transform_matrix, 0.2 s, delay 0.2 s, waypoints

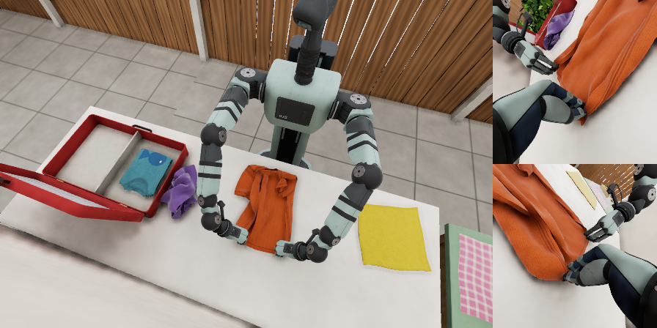R 600 -60 29, -1 1 -100, -4 100 1, 0, tips 13 33 105, 19 43 106, 2 39 106, -11 38 102. L 591 115 14, 0 0 -100, -5 100 0, 0, tips 14 -32 105, 20 -40 105, 4 -42 106, -11 -38 102. Base. Camera 826 46 1082, -46 -16 -87, -33 94 0
right matrix: -0.999 -0.045 -0.007 0.600 -0.045 0.999 0.007 -0.060 0.007 0.007 -1.000 0.029; gripper: 0.000; thumb: 0.013 0.033 0.105; index: 0.019 0.043 0.106; middle: 0.002 0.039 0.106; ring: -0.011 0.038 0.102
left matrix: -0.999 -0.046 0.004 0.591 -0.046 0.999 -0.004 0.115 -0.004 -0.004 -1.000 0.014; gripper: 0.000; thumb: 0.014 -0.032 0.105; index: 0.020 -0.040 0.105; middle: 0.004 -0.042 0.106; ring: -0.011 -0.038 0.102
base: 0.000 0.000 0.000

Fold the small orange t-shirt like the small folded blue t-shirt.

right matrix: -1.000 -0.029 -0.006 0.598 -0.029 1.000 0.008 -0.062 0.006 0.008 -1.000 0.033; thumb: 0.015 0.060 0.093; index: 0.016 0.027 0.099; middle: 0.005 0.031 0.102
left matrix: -0.998 -0.057 -0.001 0.589 -0.057 0.998 -0.001 0.116 0.001 -0.001 -1.000 0.019; thumb: 0.016 -0.058 0.093; index: 0.016 -0.028 0.099; middle: 0.004 -0.034 0.102; ring: -0.011 -0.039 0.102
base: 0.001 0.000 -0.001
